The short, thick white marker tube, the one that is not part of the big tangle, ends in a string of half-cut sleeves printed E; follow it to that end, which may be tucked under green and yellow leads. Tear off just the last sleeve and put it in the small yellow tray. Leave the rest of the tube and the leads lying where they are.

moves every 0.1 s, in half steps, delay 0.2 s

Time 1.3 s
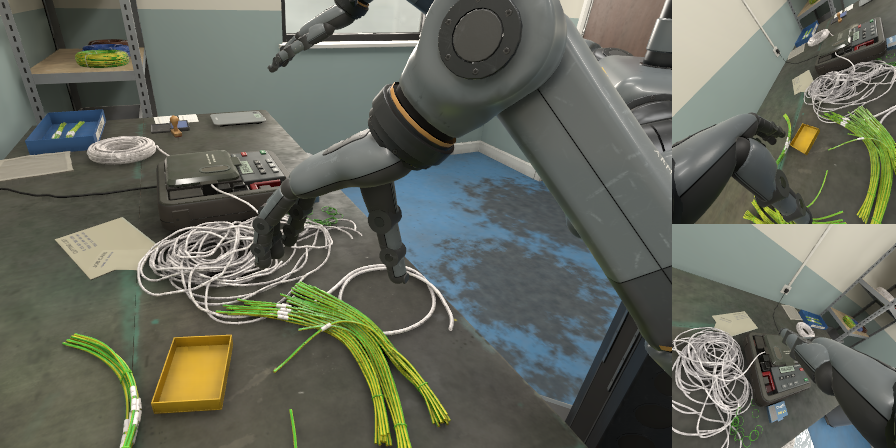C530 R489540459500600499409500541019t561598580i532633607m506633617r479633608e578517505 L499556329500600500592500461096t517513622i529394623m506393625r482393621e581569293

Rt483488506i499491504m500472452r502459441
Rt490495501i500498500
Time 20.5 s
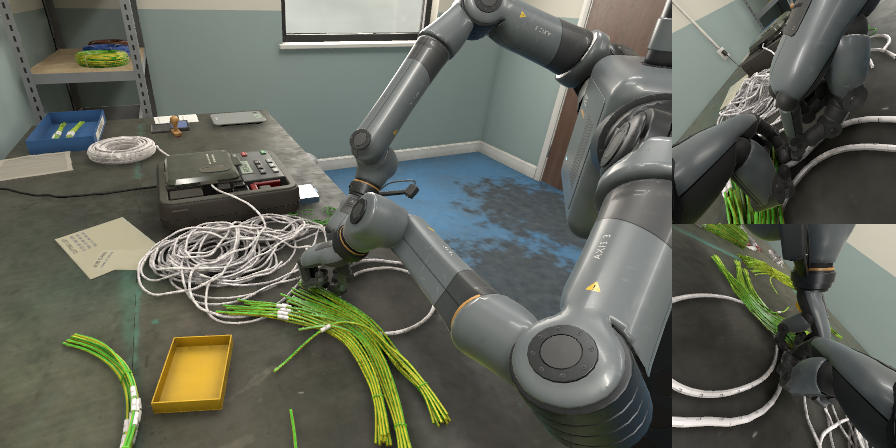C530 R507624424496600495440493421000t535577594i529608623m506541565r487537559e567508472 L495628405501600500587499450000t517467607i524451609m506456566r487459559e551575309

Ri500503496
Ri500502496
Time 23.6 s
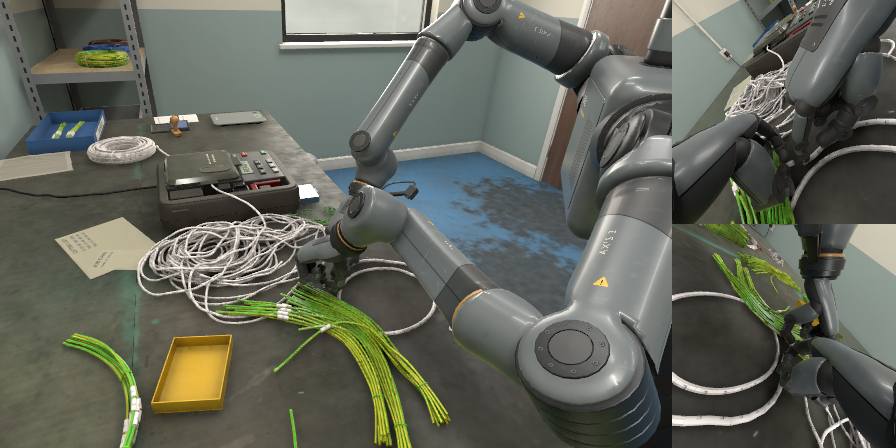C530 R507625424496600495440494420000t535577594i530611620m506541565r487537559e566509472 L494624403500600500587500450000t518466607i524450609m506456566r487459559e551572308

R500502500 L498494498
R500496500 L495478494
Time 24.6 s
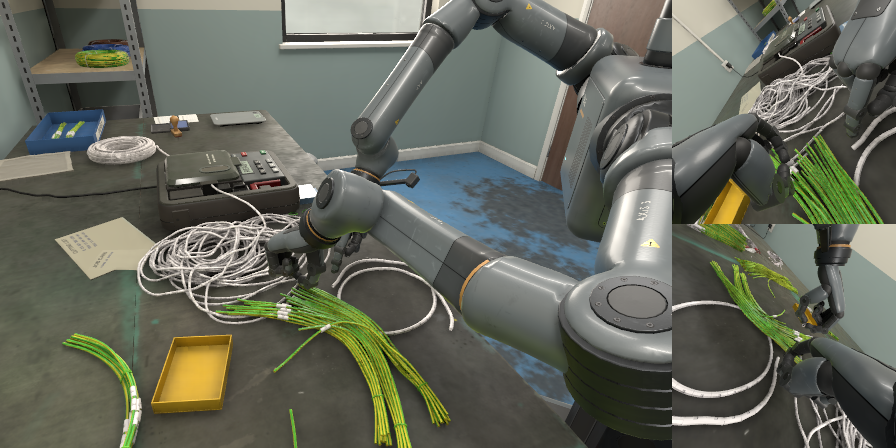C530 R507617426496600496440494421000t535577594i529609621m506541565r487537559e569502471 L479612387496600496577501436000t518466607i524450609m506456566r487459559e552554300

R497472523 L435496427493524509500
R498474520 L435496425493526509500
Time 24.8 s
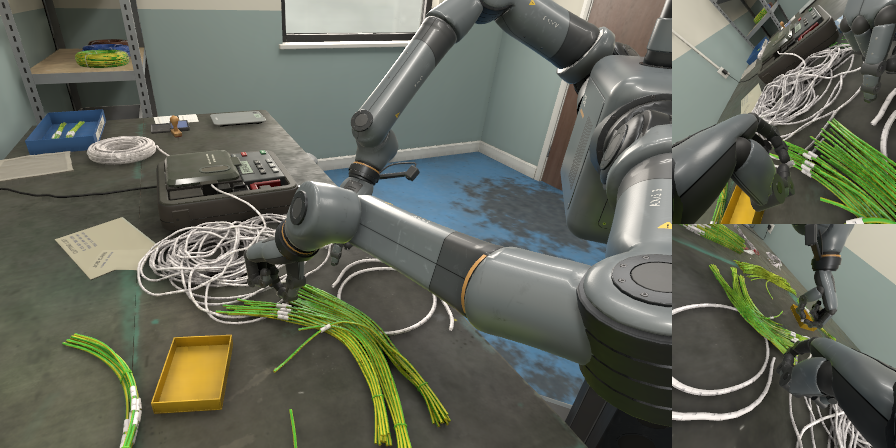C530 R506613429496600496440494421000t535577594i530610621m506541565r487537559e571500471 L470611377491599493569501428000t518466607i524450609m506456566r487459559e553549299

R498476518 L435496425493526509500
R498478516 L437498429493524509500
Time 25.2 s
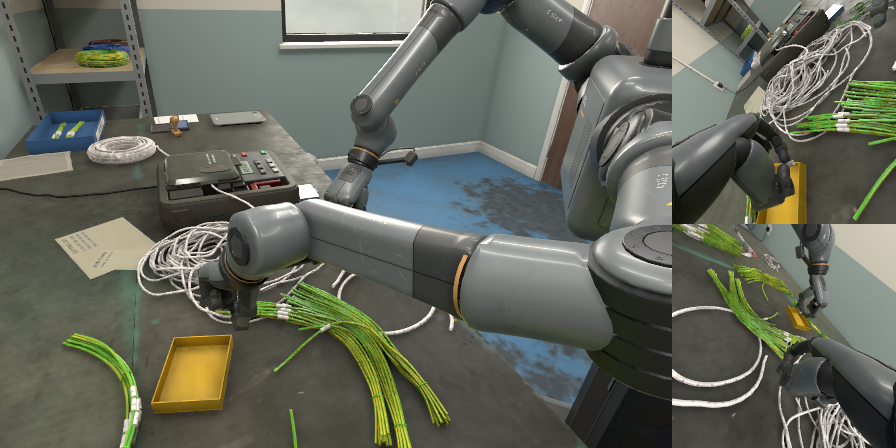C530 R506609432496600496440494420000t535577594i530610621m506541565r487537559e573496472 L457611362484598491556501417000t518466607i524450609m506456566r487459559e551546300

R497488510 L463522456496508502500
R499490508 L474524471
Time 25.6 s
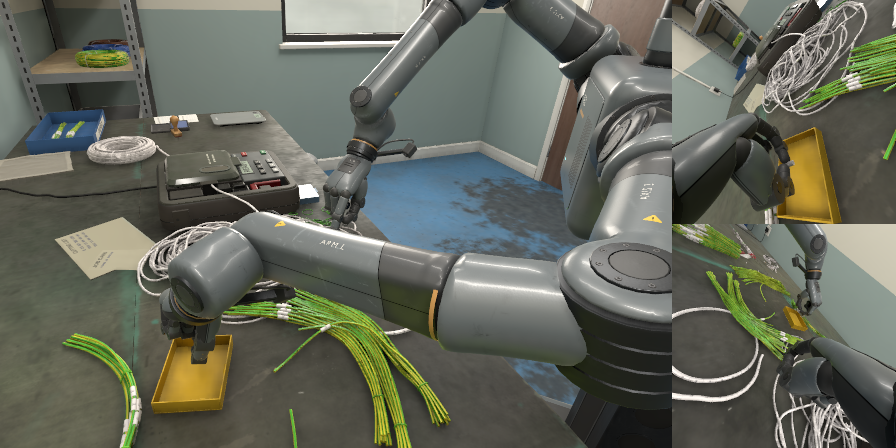C530 R505606435496600496440494421000t535577594i530610621m506541565r487537559e575494473 L448616352482598490550500413000t518466607i524450609m506456566r487459559e548552303

hold
hold
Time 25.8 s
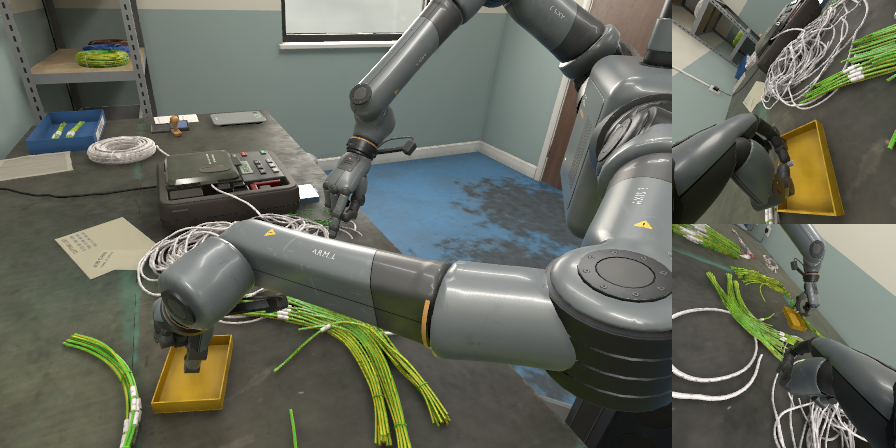C530 R505605435496600496440494420000t535577594i530610621m506541565r487537559e575494473 L447616352482598490550500413000t518466607i524450609m506456566r487459559e547553304

L504510504
L509522505498498500500
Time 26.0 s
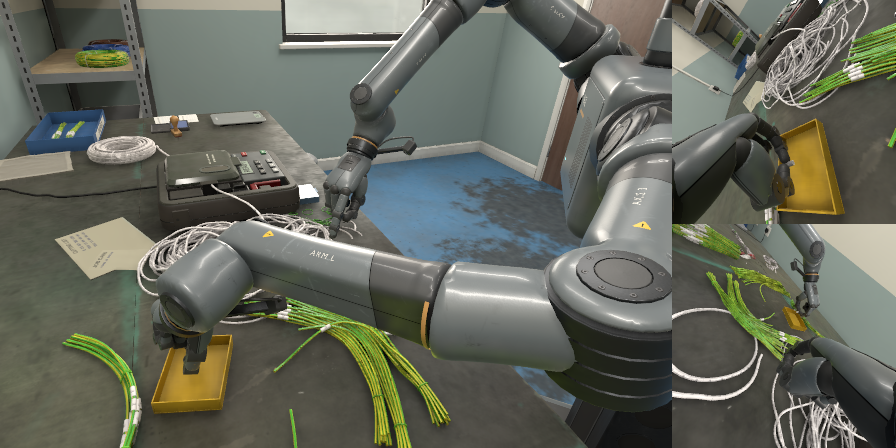C530 R505605435496600496440494420000t535577594i530610621m506541565r487537559e575494473 L447616352482598490550500413000t518466607i524450609m506456566r487459559e547553304

L509532505
L504534504
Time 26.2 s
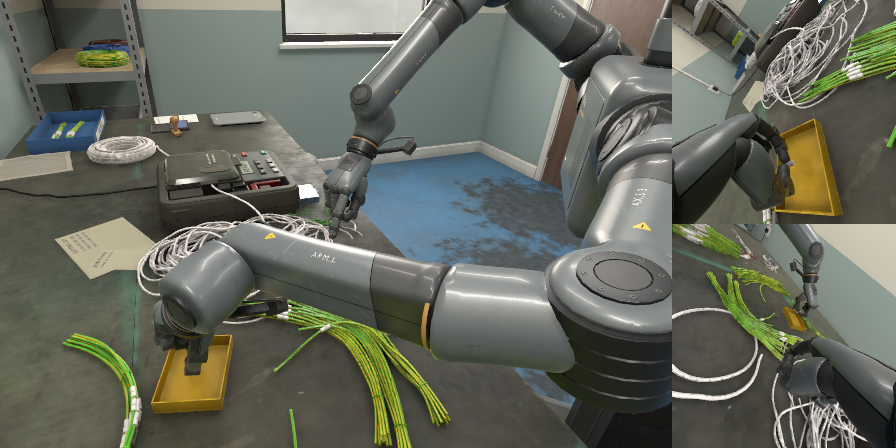C530 R505605435496600496440494420000t535577594i530610621m506541565r487537559e575494473 L448619352482598489550500414000t518466607i524450609m506456566r487459559e548554303

L500530502
L498520500
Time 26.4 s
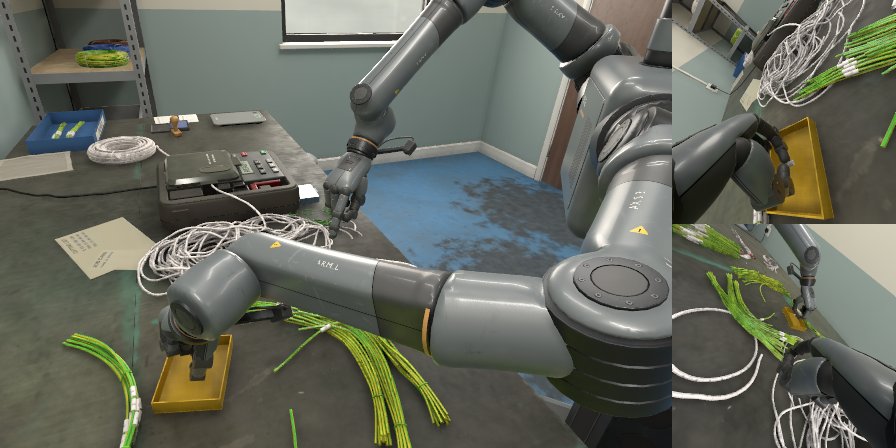C530 R505605435496600496440494420000t535577594i530610621m506541565r487537559e575494473 L449622352482598489551500414000t518466607i524450609m506456566r487459559e548556304

L500510500
hold
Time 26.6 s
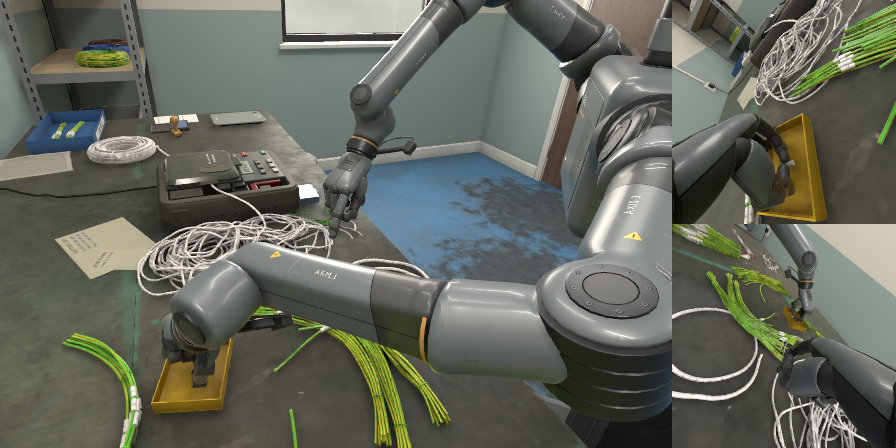C530 R505605435496600496440494420000t535577594i530610621m506541565r487537559e575494473 L448625352482598489551500414000t518466607i524450609m506456566r487459559e548557304

L502500500
hold
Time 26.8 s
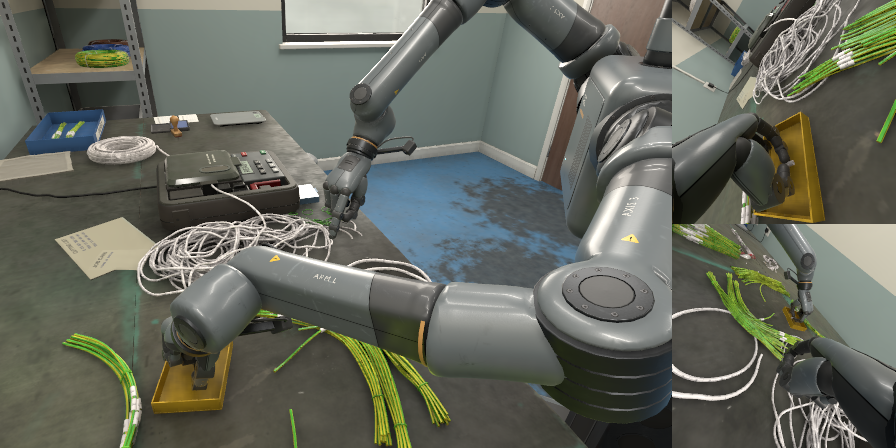C530 R505605435496600496440494420000t535577594i530610621m506541565r487537559e575494473 L448625352482598489551500414000t518466607i524450609m506456566r487459559e548557304

Lt500497499i500503498r500499500
Lt500499500i500501500r500499500
Lt500501500i500499500r500501500
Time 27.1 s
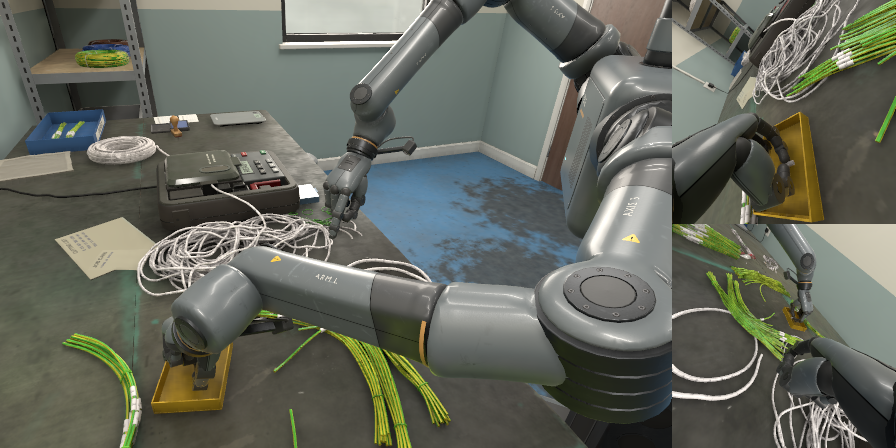C530 R505605435496600496440494420000t535577594i530610621m506541565r487537559e575494473 L448625352482598489551500414000t517466607i524450609m506456566r487459559e548557304

Lt500502500r500501500
Lt500502500i500498500
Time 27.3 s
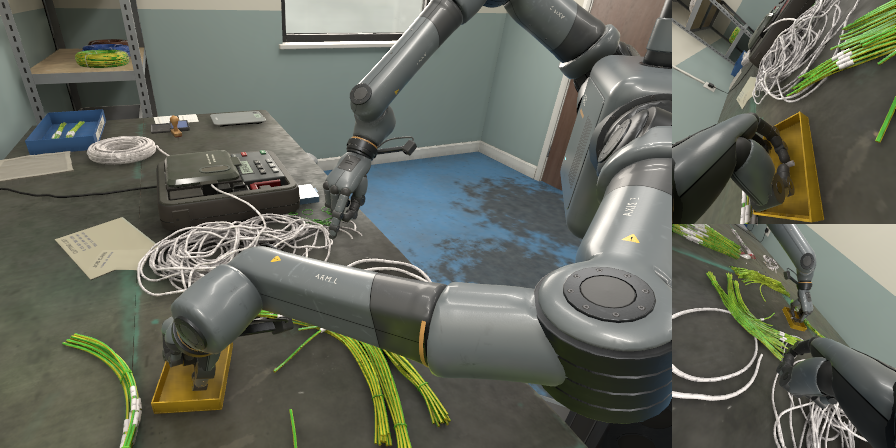C530 R505605435496600496440494420000t535577594i530610621m506541565r487537559e575494473 L448625352482598489551500414000t517466607i524450610m506456566r487458559e548557304

Lt500504500i500495500m500500501r500500501
Lt500506501i501489500m500500505r500501504
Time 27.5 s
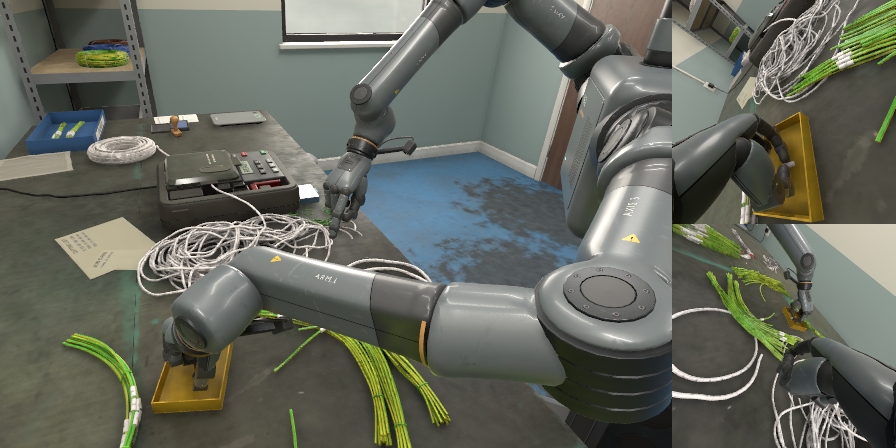C530 R505605435496600496440494420000t535577594i530610621m506541565r487537559e575494473 L448625352482598489551500414000t517468607i524449609m506456566r487459559e548557304

Lt500503500m500500506r500501506
Lt500499500m500500506
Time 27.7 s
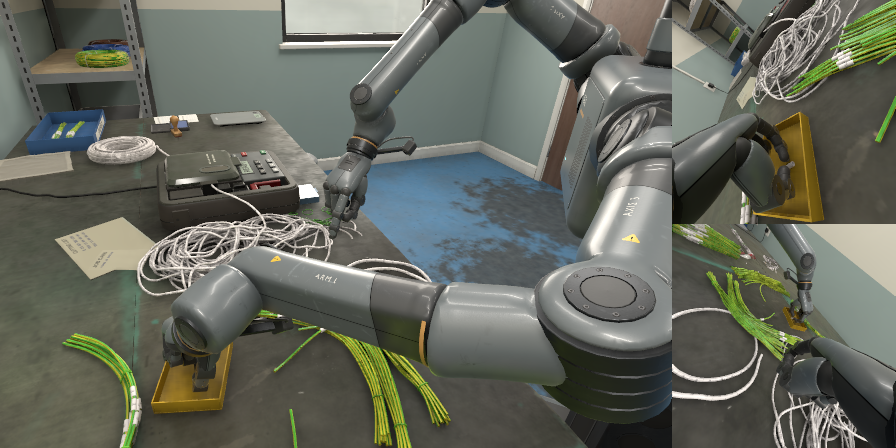C530 R505605435496600496440494420000t535577594i530610621m506541565r487537559e575494473 L448625352482598489551500414004t517471607i525444609m506456568r487459561e548557304

Lm500500504r500500503
L500496500t500498500r500500502
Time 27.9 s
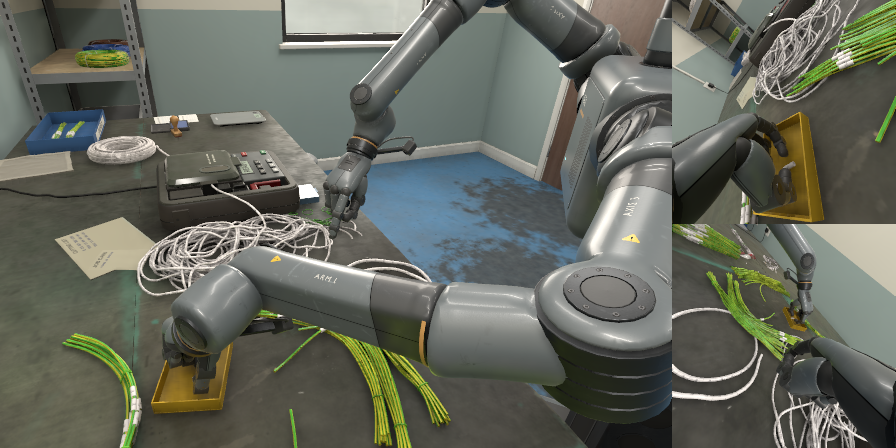C530 R505605435496600496440494420000t535577594i530610621m506541565r487537559e575494473 L448625352482598489551500414007t517471608i525438609m506456573r487460565e548557304

L500484500
L500466500m500500501e501476494
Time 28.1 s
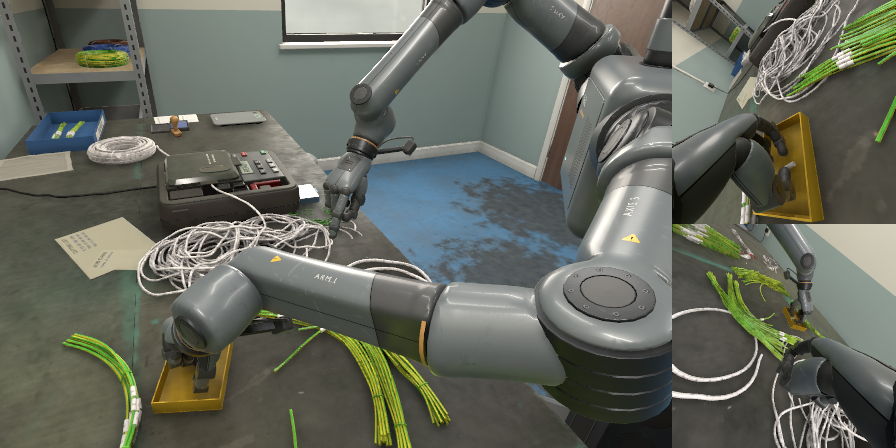C530 R505605435496600496440494420000t535577594i530610621m506541565r487537559e575494473 L448625352482598489551500414006t517470608i525438609m506456574r487460566e548557304

L504446502e505462489
L510428501
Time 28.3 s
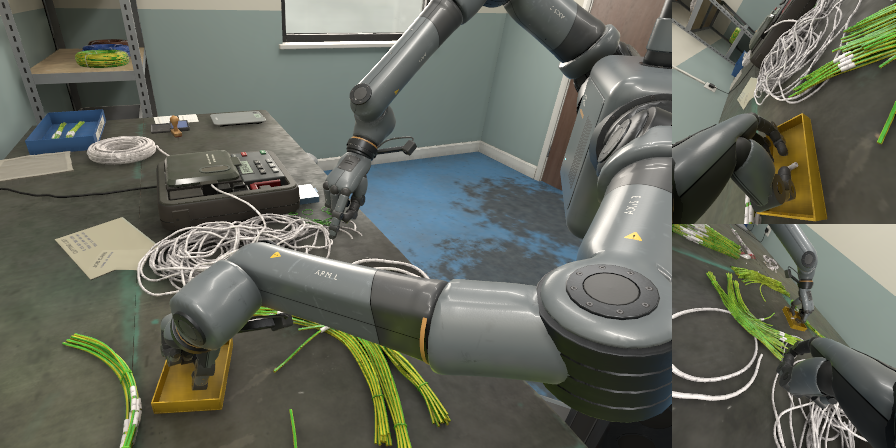C530 R505605435496600496440494420000t535577594i530610621m506541565r487537559e575494473 L448622352482598489550500414006t517470608i525438609m506456574r487460566e548555304

L530420501
L553420502
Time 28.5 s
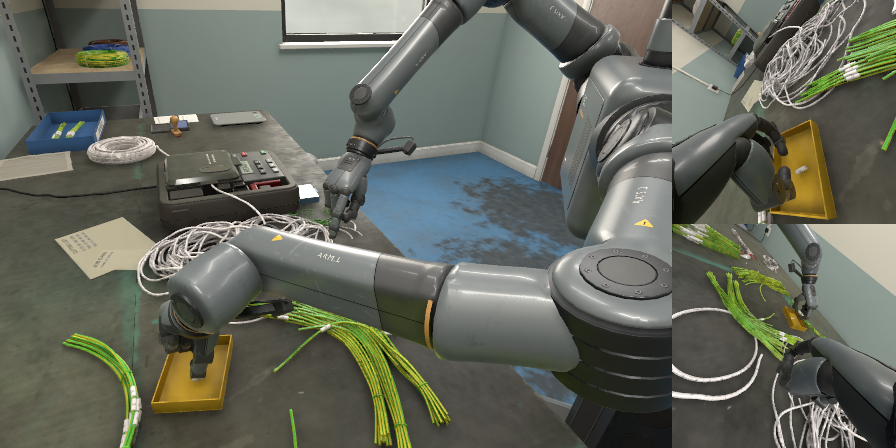C530 R505605435496600496440494420000t535577594i530610621m506541565r487537559e575494473 L450612353482598489551500414006t517470608i525438609m506456575r487460566e549550302

L563432503
L559446503
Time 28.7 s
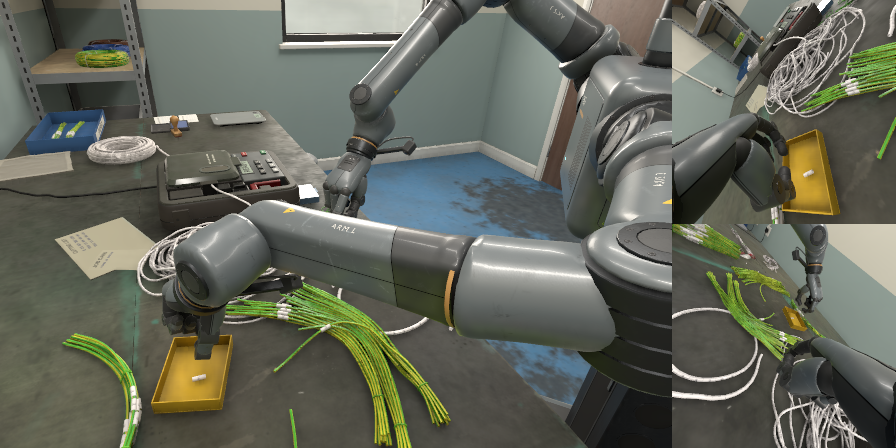C530 R505605435496600496440494420000t535577594i530610621m506541565r487537559e575494473 L455605353481598489551500414006t517470608i525438609m506456575r487460566e553540299

L547460505
L533474504502498498500
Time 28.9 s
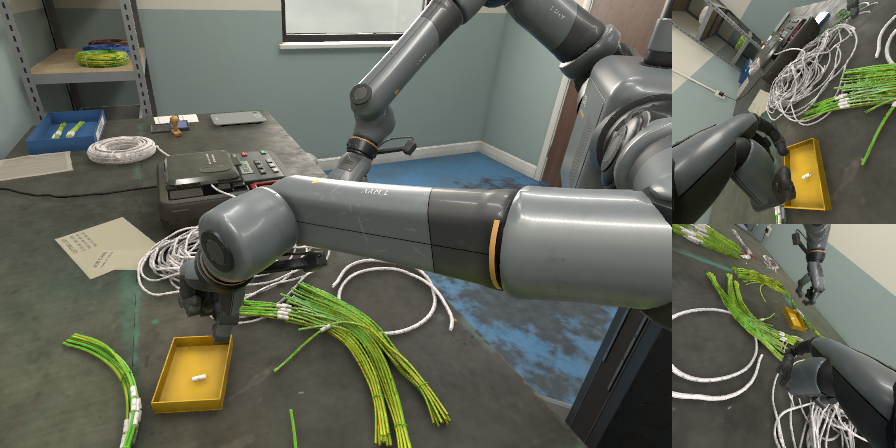C530 R506605435496600496440494420000t535577594i530610621m506541565r487537559e575494473 L461599353481598489550500414006t517470608i525438609m506456575r487460566e557528298

L516488502
L504496500
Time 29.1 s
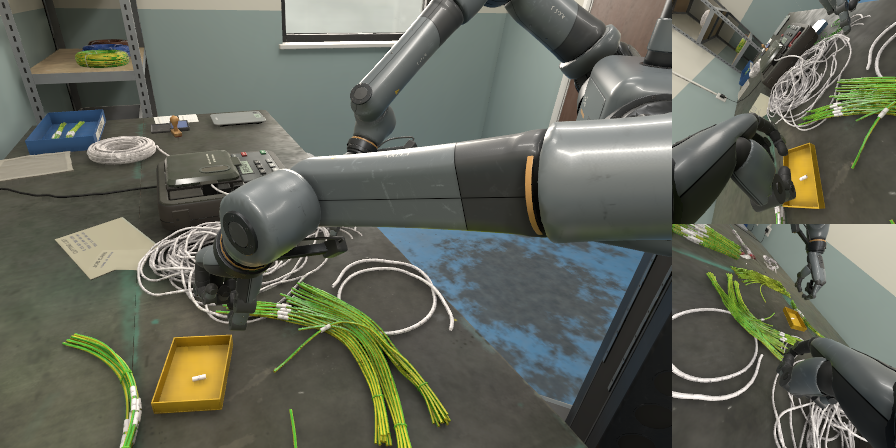C530 R505605435496600496440494420000t535577594i530610621m506541565r487537559e575494473 L465596354482598489551500414006t517470608i525438609m506456575r487460566e559517301

L500500498500500500500
hold
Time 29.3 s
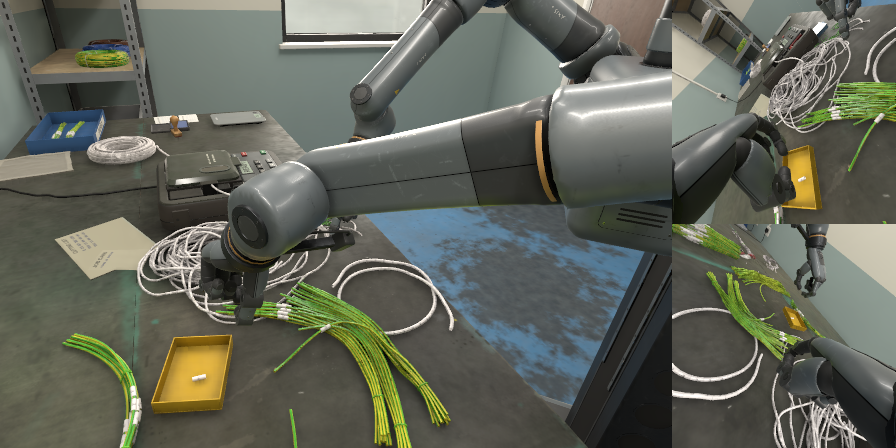C530 R505605435496600496440494420000t535577594i530610621m506541565r487537559e575494473 L466595354482598489551500414006t517470608i525438609m506456575r487460566e560516301

hold
hold
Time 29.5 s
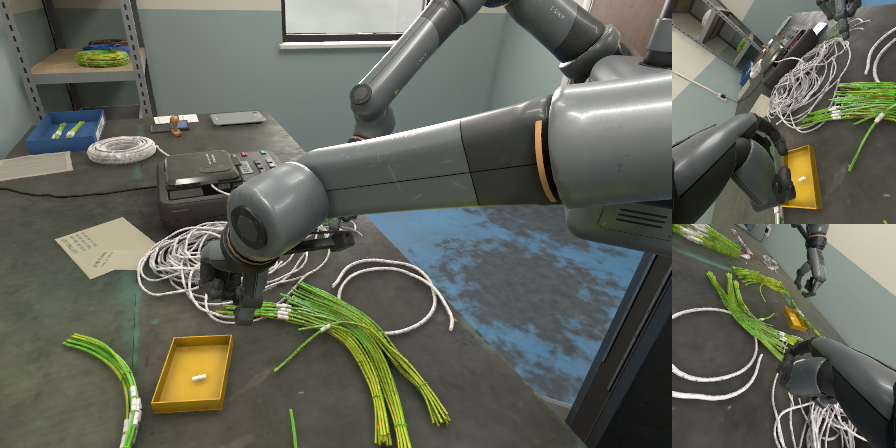C530 R505605435496600496440494420000t535577594i530610621m506541565r487537559e575494473 L466595354482598489551500414006t517470608i525438609m506456575r487460566e560515301

hold
R500500500
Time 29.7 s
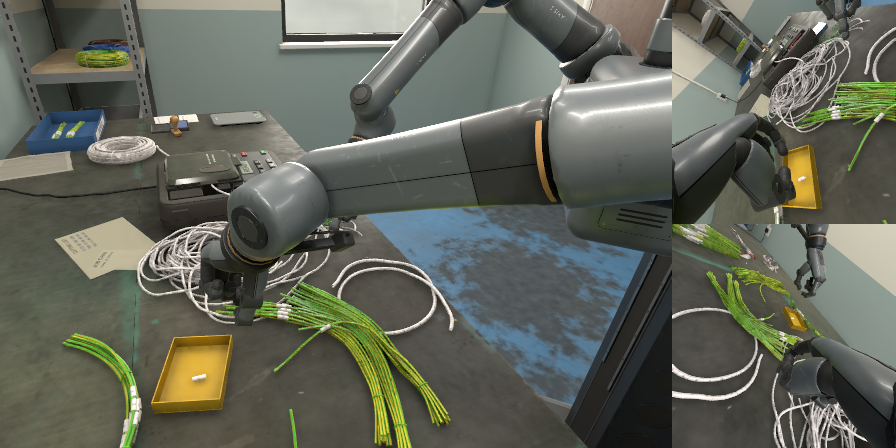C530 R505605435496600496440494420000t535577594i530610621m506541565r487537559e575494473 L466595354482598489551500414006t517470608i525438609m506456575r487460566e560515301

hold
hold
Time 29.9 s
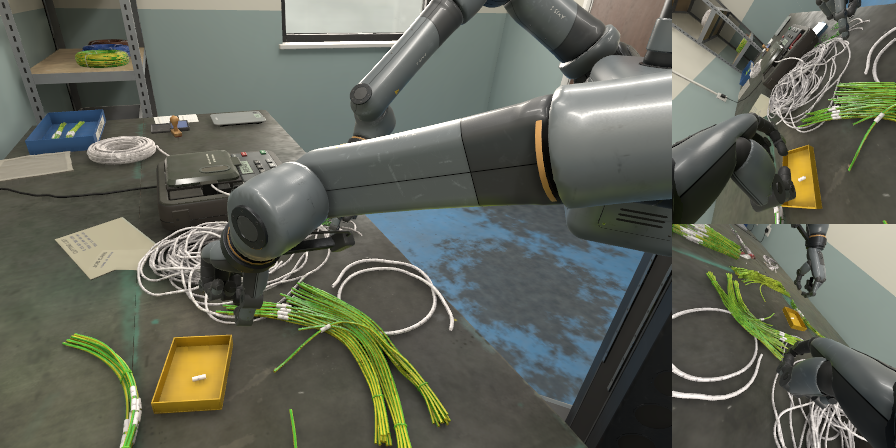C530 R505605435496600496440494420000t535577594i530610621m506541565r487537559e575494473 L466595354482598489551500414006t517470608i525438609m506456575r487460566e560515301

hold
hold
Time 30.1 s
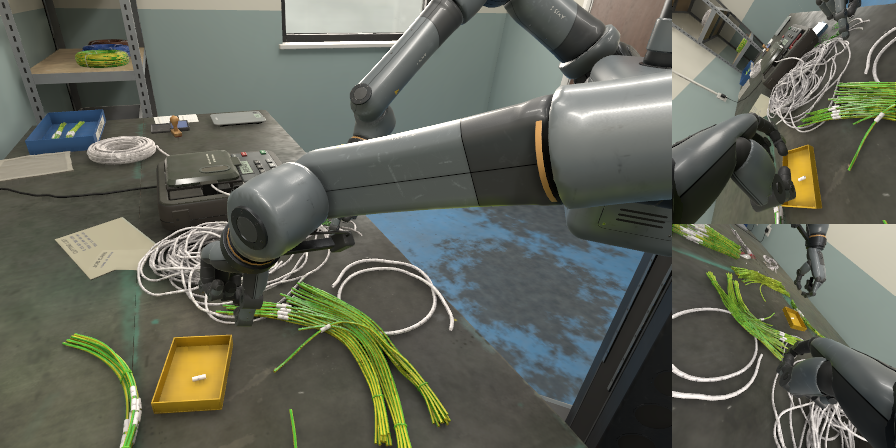C530 R505605435496600496440494420000t535577594i530610621m506541565r487537559e575494473 L466595354482598489551500414006t517470608i525438609m506456575r487460566e560515301

hold
hold
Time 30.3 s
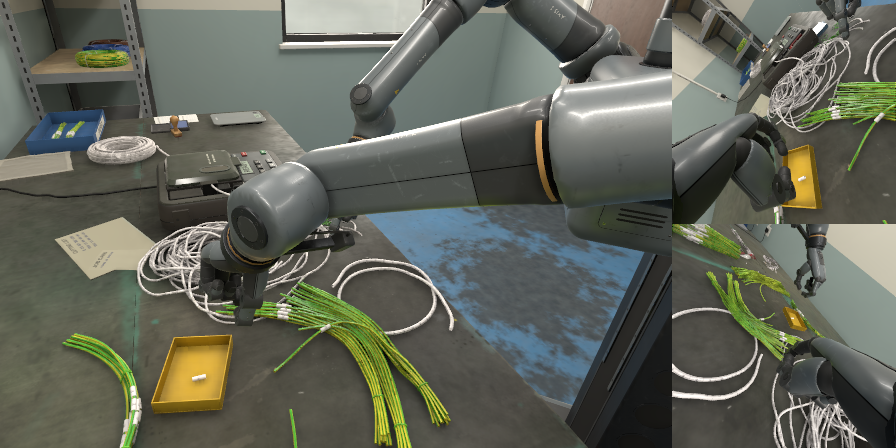C530 R505605435496600496440494420000t535577594i530610621m506541565r487537559e575494473 L466595354482598489551500414006t517470608i525438609m506456575r487460566e560515301

done
